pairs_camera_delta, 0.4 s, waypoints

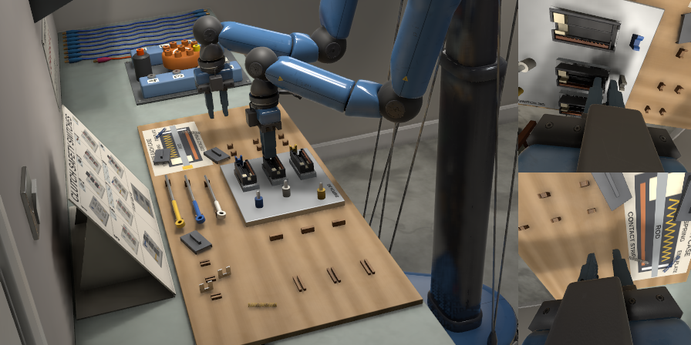R -109 -162 1881, 9 86 50, -97 19 -15, 27. L 24 -53 1712, 8 87 49, -25 -45 85, 12. Base. Camera 890, -8 -86 -50

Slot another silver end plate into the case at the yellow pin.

R: rotation rx=+0.0 ry=-0.1 rz=-0.1 | L: position x=+0 y=-2 z=-3 | base forward=+0 left=+0 turn_left=+0.0
